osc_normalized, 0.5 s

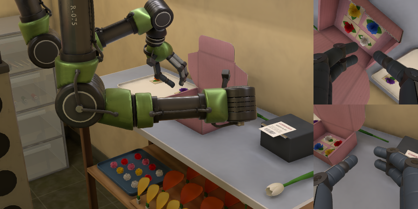R 488 -213 142, 79 46 -41, 53 -85 6, 26, tips 0 -22 146, 12 21 146, -12 21 146. L 517 73 124, 36 -29 -89, -38 82 -42, 24, tips 0 21 145, 12 -20 147, -12 -20 146. Base. Camera -326 -1044 651, 52 76 -40, 81 -58 -4

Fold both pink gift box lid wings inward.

[0.178, 0.080, 0.037, 0.017, 0.017, 0.023, 0.58, 0.000, 0.000, 0.000, 0.000, 0.000, 0.000, 0.000, 0.000, 0.000, 0.097, 0.175, 0.091, -0.625, 0.158, 0.561, 0.60, 0.000, 0.000, 0.000, 0.000, 0.000, 0.000, 0.000, 0.000, 0.000, 0.000, 0.000, 0.000]
